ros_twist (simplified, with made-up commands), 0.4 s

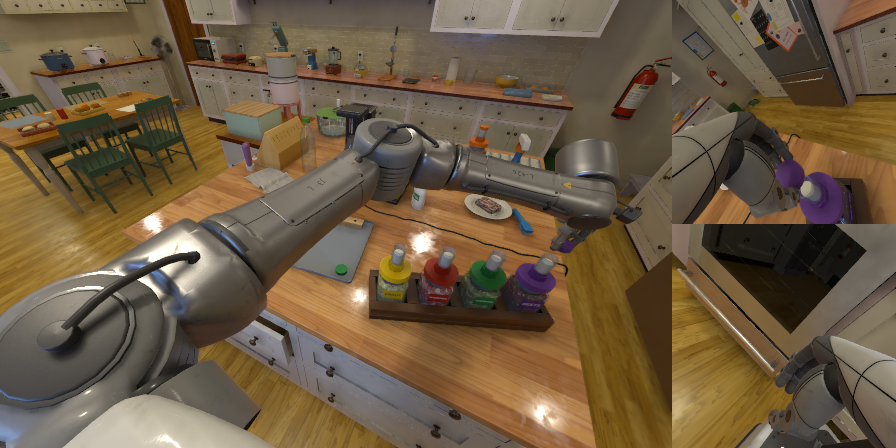R -20 -319 471, 0 1 -100, -93 -37 0, 30, tips 15 28 134, 25 74 135, 6 74 135, -11 74 131. L 773 -132 1189, 0 0 -100, -88 48 0, 32, tips 14 -26 134, 26 -74 135, 7 -74 135, -11 -47 60. Base. Head 35 40. Camera 124 47 1604, 62 44 -64, 57 -82 0

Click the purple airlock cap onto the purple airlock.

right_twist: {linear: {x: 0.000, y: 0.000, z: 0.000}, angular: {x: 0.00, y: 0.00, z: 0.00}}
right_gripper: {position: 0.030}
right_thumb: {thumb_x: 0.000, thumb_y: 0.000, thumb_z: 0.000}
right_index: {index_x: 0.000, index_y: 0.000, index_z: 0.000}
right_middle: {middle_x: 0.000, middle_y: 0.000, middle_z: 0.000}
right_ring: {ring_x: 0.000, ring_y: 0.000, ring_z: 0.000}
left_twist: {linear: {x: 0.000, y: 0.005, z: -0.003}, angular: {x: 0.00, y: 0.00, z: 0.00}}
left_gripper: {position: 0.017}
left_thumb: {thumb_x: 0.000, thumb_y: 0.000, thumb_z: 0.000}
left_index: {index_x: 0.000, index_y: 0.000, index_z: 0.000}
left_middle: {middle_x: 0.000, middle_y: 0.000, middle_z: 0.000}
left_ring: {ring_x: 0.000, ring_y: 0.000, ring_z: 0.000}
cmd_vel: {linear: {x: 0.000, y: 0.000}, angular: {z: 0.000}}
head: {pan: 0.00, tilt: 0.00}
